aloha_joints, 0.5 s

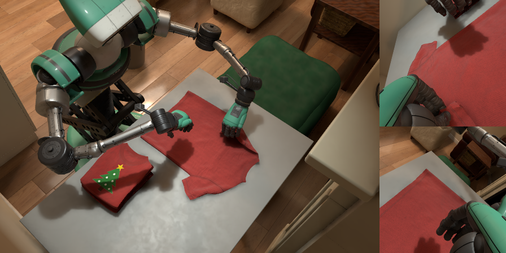R joints 101 44 -74 104 110 -72 -36, 491 -43 888, 0 0 -100, -7 100 0, 29, tips 14 25 124, 21 68 126, 4 69 126, -12 69 122, -28 70 109. L joints 90 37 -64 73 101 -77 -54, 625 123 821, 2 0 -100, -9 100 0, 0, tips 18 -48 121, 16 -60 126, 4 -52 124, -12 -51 122, -28 -53 109. Torso joints 126. Base. Camera 912 -602 1952, -30 47 -83, 80 60 5
[1.563, 0.641, -1.119, 1.275, 1.764, -1.339, -0.946, 0.00, 0.018, -0.048, 0.121, 0.016, -0.060, 0.126, 0.004, -0.052, 0.124, -0.012, -0.051, 0.122, -0.028, -0.053, 0.109, 1.758, 0.772, -1.287, 1.809, 1.918, -1.262, -0.632, 0.30, 0.014, 0.025, 0.124, 0.021, 0.068, 0.126, 0.004, 0.069, 0.126, -0.012, 0.069, 0.122, -0.028, 0.070, 0.109, 0.126, 0.000, 0.000, 0.000]

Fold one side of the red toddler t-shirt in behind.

[1.559, 0.639, -1.120, 1.271, 1.763, -1.337, -0.950, 0.00, 0.019, -0.071, 0.108, 0.019, -0.039, 0.117, 0.005, -0.046, 0.120, -0.012, -0.051, 0.122, -0.028, -0.053, 0.109, 1.785, 0.691, -1.341, 2.000, 1.795, -1.142, -0.327, 0.29, 0.014, 0.025, 0.124, 0.021, 0.069, 0.126, 0.004, 0.068, 0.126, -0.013, 0.069, 0.122, -0.028, 0.070, 0.109, 0.128, 0.000, 0.000, 0.000]
